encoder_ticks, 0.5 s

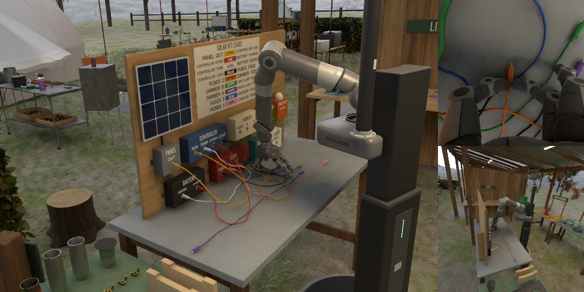R joints -42 62 -27 112 27 14 134, 534 66 16, 12 -27 -95, -75 -65 9, 5, tips 0 -17 159, 30 95 176, 0 11 160, -30 102 173. Torso joints 897. Base. Camera -923 1364 851, 78 -53 -33, -57 -82 -4
1570,2757,1745,3318,2354,2202,3570,5,0,-17,159,30,95,176,0,11,160,-30,102,173,897,0,0,2048

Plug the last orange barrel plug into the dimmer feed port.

1547,2639,1714,3403,2321,2182,3511,0,0,-9,154,30,93,177,0,-2,153,-30,93,177,897,0,0,2048
